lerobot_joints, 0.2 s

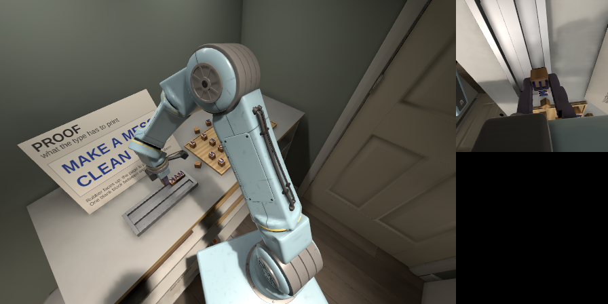R joints -14 32 29 115 -35 46 -74, 425 265 79, 0 0 -100, 87 50 0, 25. Torso joints 461. Head -18 49. Camera 14 160 645, 63 -21 -75, -31 -95 0
{"j1.pos": -14.0, "j2.pos": 31.6, "j3.pos": 29.1, "j4.pos": 114.9, "j5.pos": -35.4, "j6.pos": 45.8, "j7.pos": -73.7, "grip.pos": 34, "t1.pos": 460.5, "pan.pos": -18.3, "tilt.pos": 48.8}

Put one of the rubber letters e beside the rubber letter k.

{"j1.pos": -14.5, "j2.pos": 32.5, "j3.pos": 28.5, "j4.pos": 115.3, "j5.pos": -35.8, "j6.pos": 44.4, "j7.pos": -72.6, "grip.pos": 0, "t1.pos": 460.5, "pan.pos": -18.3, "tilt.pos": 48.8}
